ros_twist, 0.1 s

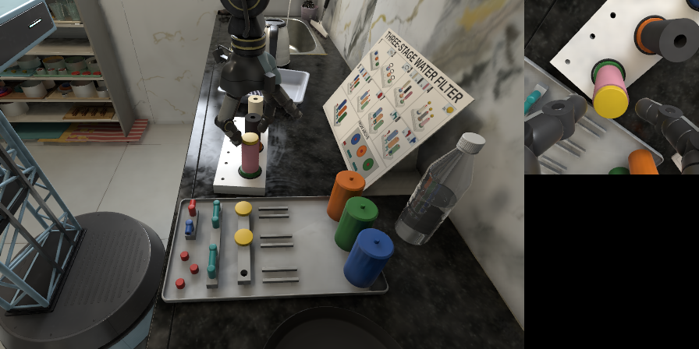R 656 -96 152, 2 4 -100, 81 58 4, 49, tips 0 -37 175, 30 119 161, 0 35 178, -30 118 163. Base. Camera 618 -618 516, 9 72 -69, 99 -10 3

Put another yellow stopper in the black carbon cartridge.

twist: {linear: {x: -0.020, y: -0.099, z: 0.048}, angular: {x: 0.00, y: -0.01, z: -0.56}}
gripper: {position: 0.048}
thumb: {thumb_x: 0.000, thumb_y: 0.000, thumb_z: 0.000}
index: {index_x: 0.000, index_y: 0.000, index_z: 0.000}
middle: {middle_x: 0.000, middle_y: 0.000, middle_z: 0.000}
ring: {ring_x: 0.000, ring_y: 0.028, ring_z: -0.016}
cmd_vel: {linear: {x: 0.000, y: 0.000}, angular: {z: 0.00}}
